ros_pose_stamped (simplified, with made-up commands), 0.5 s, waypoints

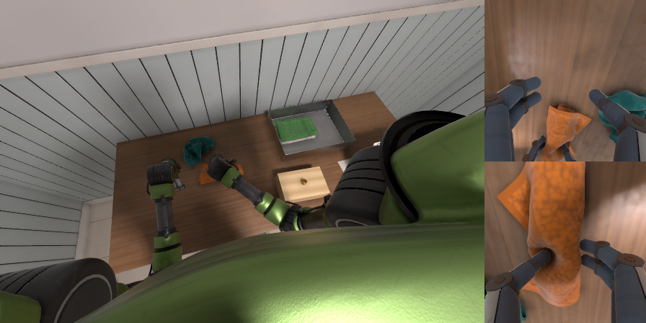R 438 -14 34, 0 0 -100, -100 0 0, 39, tips 0 -29 145, 12 28 147, -12 27 147. L 451 181 91, 0 0 -100, 100 2 0, 65, tips 0 41 146, 12 -40 147, -12 -40 147. Base. Camera 91 -18 875, 41 -13 -90, -31 -95 0
right_pose: {position: {x: 0.4382, y: -0.0139, z: 0.0336}, orientation: {x: -0.707, y: 0.707, z: -0.001, w: 0.001}}
right_gripper: {position: 0.0392}
right_thumb: {thumb_x: 0.0000, thumb_y: -0.0287, thumb_z: 0.1453}
right_index: {index_x: 0.0115, index_y: 0.0276, index_z: 0.1467}
right_middle: {middle_x: -0.0115, middle_y: 0.0274, middle_z: 0.1465}
left_pose: {position: {x: 0.4512, y: 0.1814, z: 0.0914}, orientation: {x: 0.700, y: 0.714, z: 0.000, w: 0.000}}
left_gripper: {position: 0.0647}
left_thumb: {thumb_x: 0.0000, thumb_y: 0.0415, thumb_z: 0.1457}
left_index: {index_x: 0.0115, index_y: -0.0405, index_z: 0.1469}
left_middle: {middle_x: -0.0115, middle_y: -0.0402, middle_z: 0.1468}
base: {forward: 0.0000, left: 0.0000, turn_left: 0.000}

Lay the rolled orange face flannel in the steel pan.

right_pose: {position: {x: 0.4380, y: -0.0138, z: 0.0385}, orientation: {x: -0.707, y: 0.707, z: -0.001, w: 0.001}}
right_gripper: {position: 0.0529}
right_thumb: {thumb_x: 0.0000, thumb_y: -0.0362, thumb_z: 0.1453}
right_index: {index_x: 0.0115, index_y: 0.0348, index_z: 0.1467}
right_middle: {middle_x: -0.0115, middle_y: 0.0348, middle_z: 0.1465}
left_gripper: {position: 0.0652}
left_thumb: {thumb_x: 0.0000, thumb_y: 0.0417, thumb_z: 0.1457}
left_index: {index_x: 0.0115, index_y: -0.0403, index_z: 0.1469}
left_middle: {middle_x: -0.0115, middle_y: -0.0405, middle_z: 0.1468}
